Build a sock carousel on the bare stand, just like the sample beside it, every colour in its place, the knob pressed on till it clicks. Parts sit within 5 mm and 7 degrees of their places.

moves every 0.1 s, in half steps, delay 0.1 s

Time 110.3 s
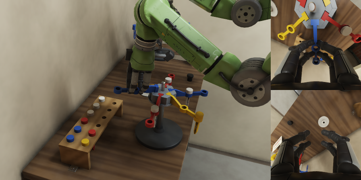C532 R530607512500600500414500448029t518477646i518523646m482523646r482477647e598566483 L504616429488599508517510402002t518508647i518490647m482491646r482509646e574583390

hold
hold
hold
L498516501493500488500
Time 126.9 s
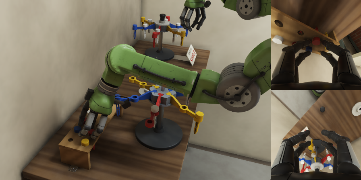C532 R568607557500600500414500448029t518477646i518523646m482523646r482477647e609564495 L468641409459591491521500402027t519521646i518478647m482479646r482521647e566587388

R500498497 Lt500489500i500512500m500511500
Lt500496499i500508498m500506498r500493498
Lt500492495i500514493m500510495r500490494
Lt500488493i500521490m500513492r500486492
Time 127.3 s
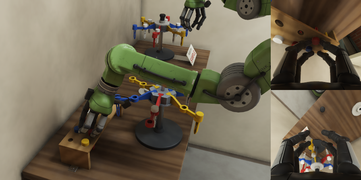C532 R568607557500600500414500448029t518477646i518523646m482523646r482477647e609564495 L468641409459591492521500402018t519516647i518483647m482490644r482509645e566587388

Li500519491m500511494
Lt500485495i500520492m500510496r500490496
L502500499m500509497
L502498499t500486495
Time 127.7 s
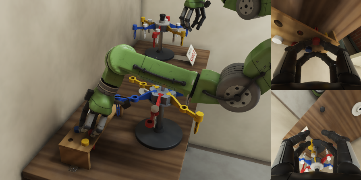C532 R568607557500600500414500448029t518477646i518523646m482523646r482477647e609564495 L468641409459591491521500402017t519516646i518483646m482494643r482505642e566587388

L502494499
L500484497t500488495i500518493m500506497r500494497
L500458497t500492497i500512496m500501500r500499500
L502430499t500494498i500510498m500499501r500501501
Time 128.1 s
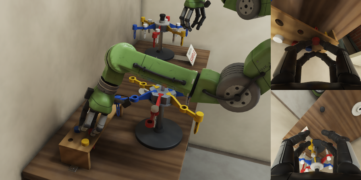C532 R568607557500600500414500448029t518477646i518523646m482523646r482477647e609564495 L468638409459591491521500402017t519516646i518483646m482493643r482505643e566587388

L505406506t500493497i500511496
L513392521t500491497i500514496m500503499r500497499
L528386549t500490496i500516494m500505497r500495497
L547388577t500488495i500517493m500507496r500493496
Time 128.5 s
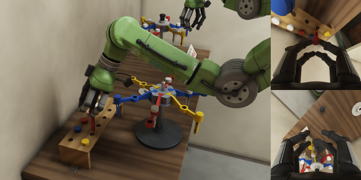C532 R568607557500600500414500448029t518477646i518523646m482523646r482477647e609564494 L471617413458591492521500402017t519516647i518483647m482493644r482506643e565584391

L564394604t500487495i500519492m500508496r500492496
L578408617t500486494i500521491m500510495r500490495
L588436617
L596462611m500509496
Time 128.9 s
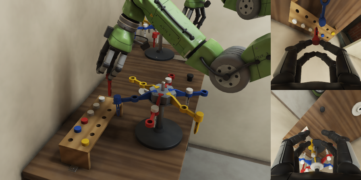C532 R568607557500600500414500448029t518477646i518523646m482523646r482477647e609564494 L485599436458590491521500402017t519516646i518483647m482494643r482505643e565579400

L603484601r500491496
L612494592
L619500582
L625500572
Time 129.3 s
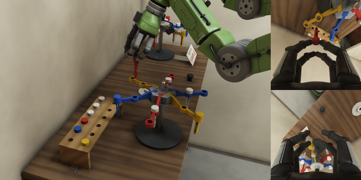C532 R568607557500600500414500448029t518477646i518523646m482523646r482477647e609564494 L507597456458590491521500402017t519516646i518483647m482493643r482505643e573577407

L625500562
L616500554
L593502539
L566506526
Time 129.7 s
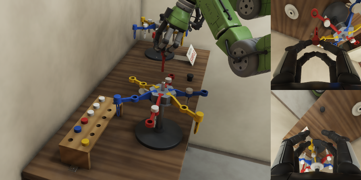C532 R568607557500600500414500448029t518477646i518523646m482523646r482477647e609564495 L529597467458590491521500402017t519516646i518483647m482493643r482505643e581576409

L538516512
L517520503t500490496i500515494m500504498r500496498
L504516499t500494498i500510497m500499501r500501501
hold
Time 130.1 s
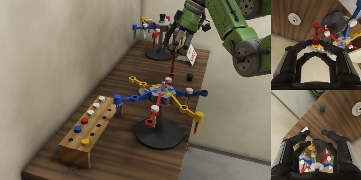C532 R568607557500600500414500448029t518477646i518523646m482523646r482477647e609564495 L534600469459591491521500402017t519516646i518483647m482493643r482506643e583577409

hold
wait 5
L502498496
hold
hold
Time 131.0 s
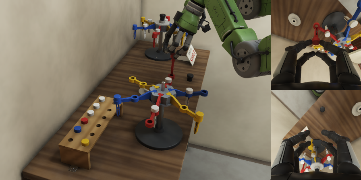C532 R568607557500600500414500448029t518477646i518523646m482523646r482477647e609564495 L534600469459591491521500402018t519516647i518483647m482492644r482507644e583577409

hold
L502504499497502502500
L501508502495504504500
L503514500495504504500
L502520499e502506496
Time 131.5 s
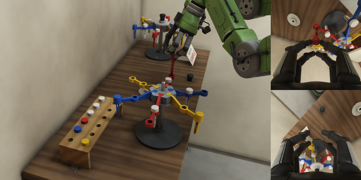C532 R568607557500600500414500448029t518477646i518523646m482523646r482477647e609564495 L534602470457590490519498402018t519516647i518483647m482492644r482507644e583578410

L502534496500500500500e503510490
L501544494
L501548494
L499542496
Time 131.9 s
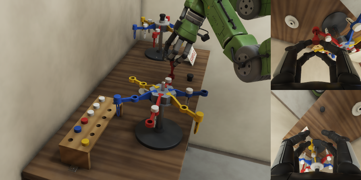C532 R568607557500600500414500448029t518477646i518523646m482523646r482477647e609564494 L534610469457590489519497402018t519516647i518483647m482492644r482507644e584581408

L501534494
L502520496
L500508497
hold
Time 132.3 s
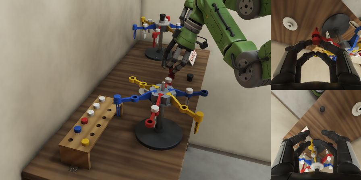C532 R568607557500600500414500448029t518477646i518523646m482523646r482477647e609564495 L534616469457590489519497402018t519516647i518483647m482492644r482507644e584583406

hold
hold
L503506498t500496499i500505498
L503510498t500499500i500501500
L500510497t500501500i500499500m500499500r500501500
